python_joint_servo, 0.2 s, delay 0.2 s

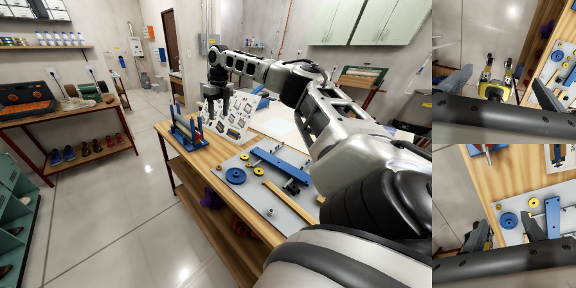R joints 107 50 -98 57 96 -100 10, 529 -426 258, 0 0 -100, -6 -100 0, 60. L joints 151 -5 -127 42 -22 114 -139, 401 15 532, 0 0 -100, 0 -100 0, 110. Torso joints 463. Base. Head -40 34. Camera 106 -57 494, 63 -53 -56, -64 -77 0
right.servo_j([1.864, 0.880, -1.706, 1.001, 1.676, -1.749, 0.176])
right.gripper.move(0.060)
left.servo_j([2.630, -0.094, -2.220, 0.736, -0.381, 1.982, -2.424])
left.gripper.move(0.110)
torso.move(0.463)
base.move(0.000, 0.000, 0.000)
head.move(-0.698, 0.599)

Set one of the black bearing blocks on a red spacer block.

right.servo_j([1.860, 0.871, -1.707, 0.987, 1.677, -1.749, 0.170])
left.servo_j([2.621, -0.098, -2.222, 0.722, -0.383, 1.986, -2.429])
base.move(-0.043, 0.000, -0.001)
